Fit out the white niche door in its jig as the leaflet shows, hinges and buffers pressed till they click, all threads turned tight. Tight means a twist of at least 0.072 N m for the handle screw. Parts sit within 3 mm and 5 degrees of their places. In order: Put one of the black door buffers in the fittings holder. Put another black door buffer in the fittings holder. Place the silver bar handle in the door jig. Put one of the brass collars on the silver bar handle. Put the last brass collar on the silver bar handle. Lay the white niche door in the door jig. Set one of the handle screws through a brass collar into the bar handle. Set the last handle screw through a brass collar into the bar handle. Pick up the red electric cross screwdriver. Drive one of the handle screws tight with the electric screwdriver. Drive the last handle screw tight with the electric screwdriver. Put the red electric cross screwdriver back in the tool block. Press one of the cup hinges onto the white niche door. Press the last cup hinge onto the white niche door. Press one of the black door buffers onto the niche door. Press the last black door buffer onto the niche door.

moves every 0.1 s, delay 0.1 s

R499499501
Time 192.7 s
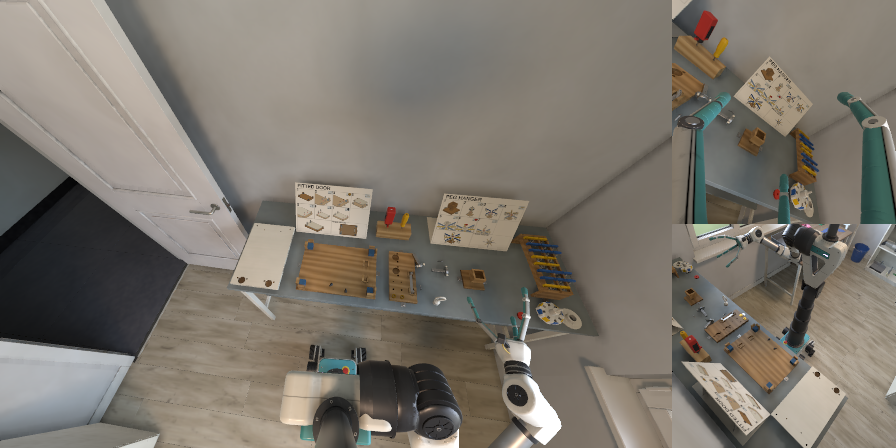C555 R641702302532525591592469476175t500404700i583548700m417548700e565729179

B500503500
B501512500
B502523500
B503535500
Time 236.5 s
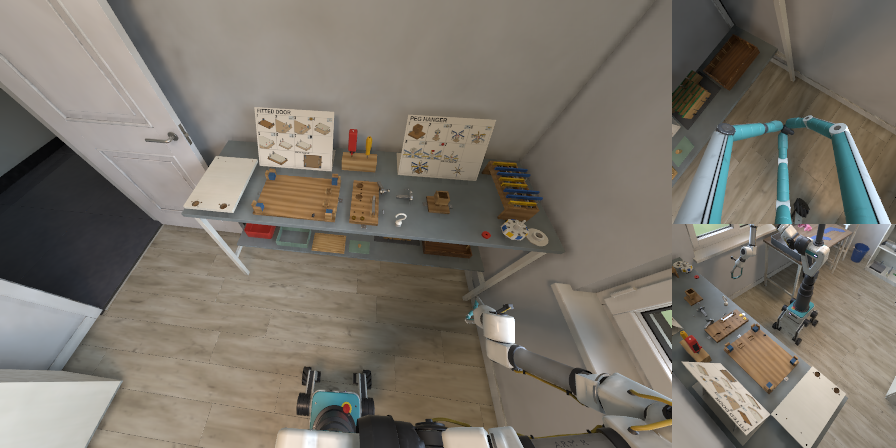C555 R644750309533588535502537407009t500491698i511504699m488504699e629613226

R499473499e499477501
R499474499e499477501
R499475499e500479501
R499475499e500479501
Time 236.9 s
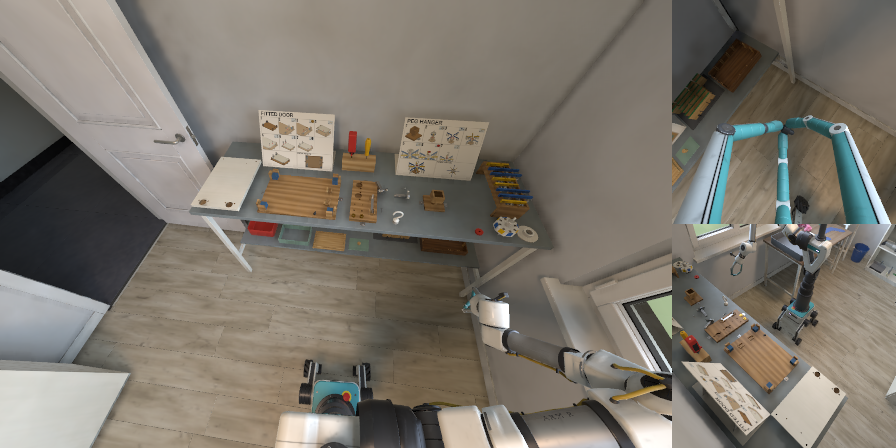C555 R645750318533588535502537407009t500491698i511504699m488504699e629613236

R499474499e500478501
R499472499e499475501
R499472499e499475502
R499471499e498473502
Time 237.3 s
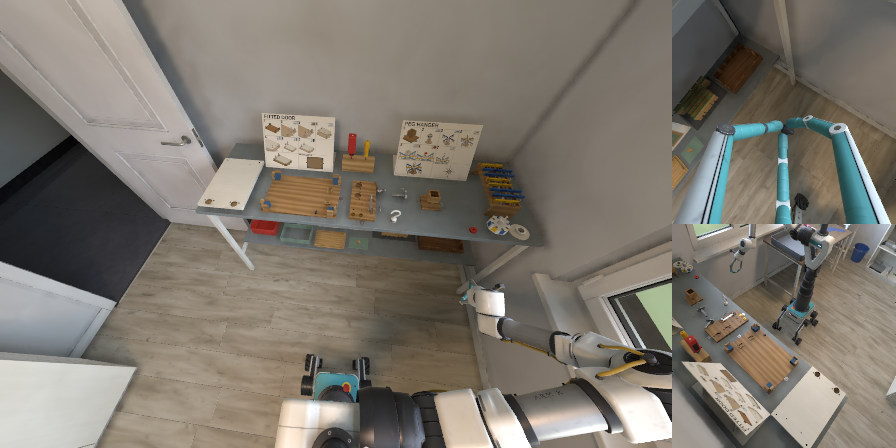C555 R645751327533588535502537407009t500491698i511504699m488504699e629614245

R499473499499500500500e498475503
R499473499e498475503
R499473499e498475503
R499473499e499475503
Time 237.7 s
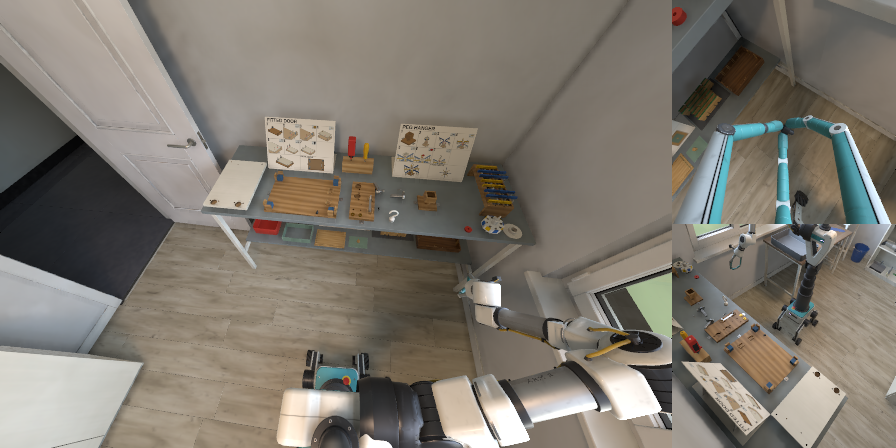C555 R646751333533588534502536407009t500491698i511504699m488504699e629613252

R499471499e498473503
R499472499e498473503
R499474499e499475503
R499474499e499475504
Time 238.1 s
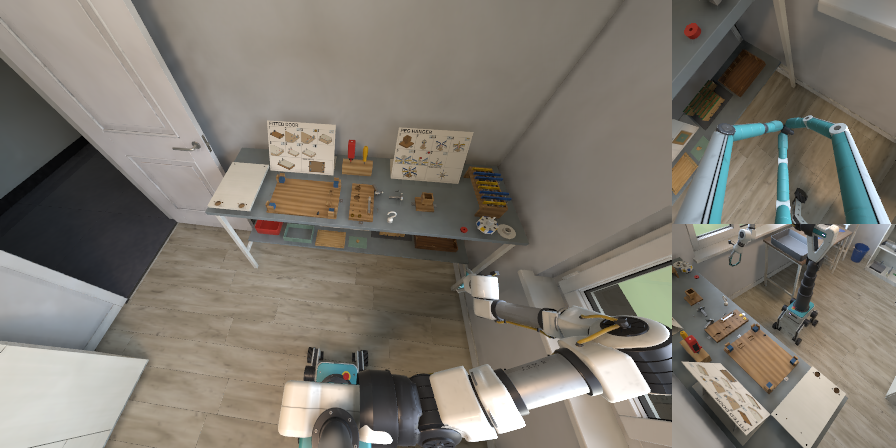C555 R646751338533588534502536407009t500491698i511504699m488504699e628613258

R499472499e499474504
R499470499e498472504
R498470499e498471504
R498470499e497470505
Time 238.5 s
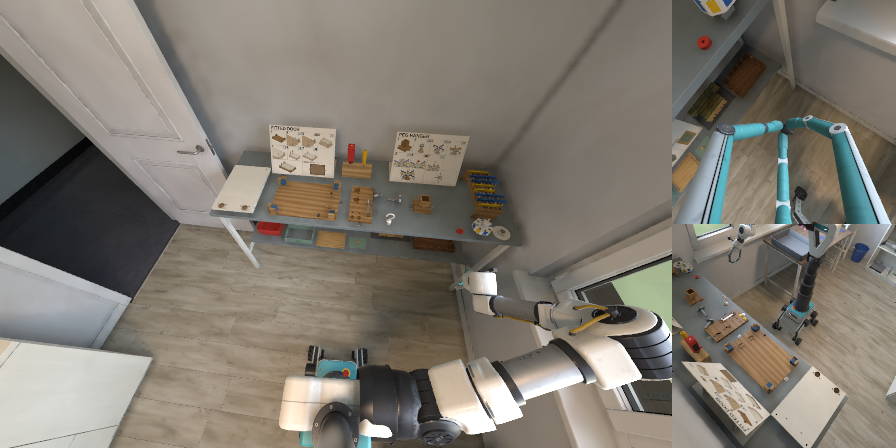C555 R646752341533588534502536407009t500491698i511504699m488504699e627612262

R499470499e497470505
R499472499e498472505
R499475499e499475505
R499479499e501479506
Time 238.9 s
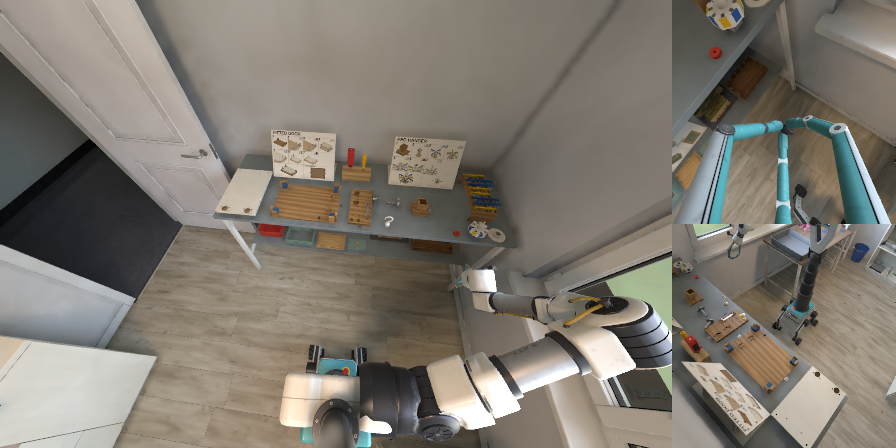C555 R646752343533588534502536407009t500491698i511504699m488504699e626611266

R499482499e500483505
R499487499e499487505
R499491499e498492504
Re498496503
